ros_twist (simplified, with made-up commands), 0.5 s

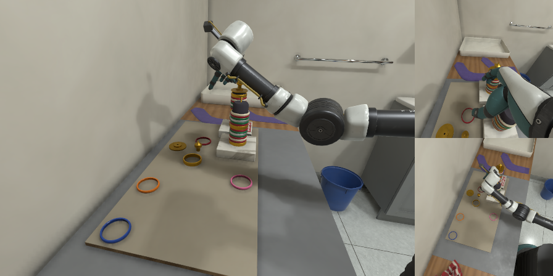R 623 -576 269, 44 -29 -85, -45 -89 6, 76, tips 15 1 124, 24 92 126, 6 93 126, -10 41 66, -21 39 59. Base. Camera 594 204 438, 7 -89 -45, -100 -9 2

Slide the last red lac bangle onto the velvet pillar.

twist: {linear: {x: 0.000, y: -0.002, z: -0.001}, angular: {x: 0.00, y: 0.00, z: 0.00}}
gripper: {position: 0.076}
thumb: {thumb_x: 0.000, thumb_y: 0.000, thumb_z: 0.000}
index: {index_x: 0.000, index_y: 0.000, index_z: 0.000}
middle: {middle_x: 0.000, middle_y: 0.000, middle_z: 0.000}
ring: {ring_x: 0.000, ring_y: 0.000, ring_z: 0.000}
little: {little_x: 0.000, little_y: 0.000, little_z: 0.000}
cmd_vel: {linear: {x: -0.024, y: -0.202}, angular: {z: 0.181}}
